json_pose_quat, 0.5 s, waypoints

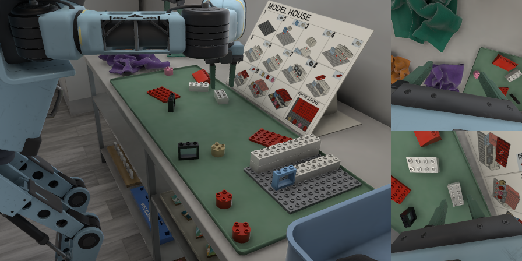R 551 -155 61, 1 0 -100, 96 -28 1, 46. L 564 241 162, 0 0 -100, 0 -100 0, 110. Base. Camera 21 -1059 490, 38 78 -50, 90 -44 0
{"right": {"position": [0.551, -0.155, 0.061], "rotation": [0.003, 0.800, 0.600, 0.003], "gripper": 0.046}, "left": {"position": [0.564, 0.241, 0.162], "rotation": [0.000, 1.000, 0.001, 0.000], "gripper": 0.110}, "base": [0.000, 0.000, 0.000]}

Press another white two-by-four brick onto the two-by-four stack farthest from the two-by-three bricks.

{"right": {"position": [0.551, -0.154, 0.051], "rotation": [0.001, 0.799, 0.601, 0.004]}}
